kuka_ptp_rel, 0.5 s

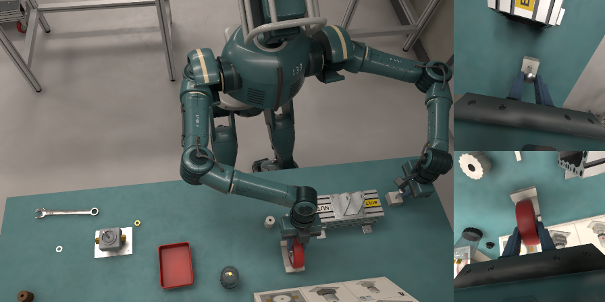R joints 96 17 -100 81 -102 77 -104, 574 -53 99, 33 -5 -94, 16 99 0, 32. L joints 91 61 -92 91 -90 88 -67, 490 354 91, 1 0 -100, -99 14 -1, 22. Torso joints 330. Base. Camera 778 -345 1204, -45 14 -88, 25 97 2

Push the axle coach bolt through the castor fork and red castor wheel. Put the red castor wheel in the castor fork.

R: PTP_REL {A1 5.56, A2 -6.79, A3 4.16, A4 -1.29, A5 4.78, A6 7.09, A7 3.57}
R: GRIP(0.0)
L: PTP_REL {A1 -2.42, A2 1.00, A3 6.92, A4 -11.18, A5 19.10, A6 1.57, A7 -11.66}
L: GRIP(0.0)
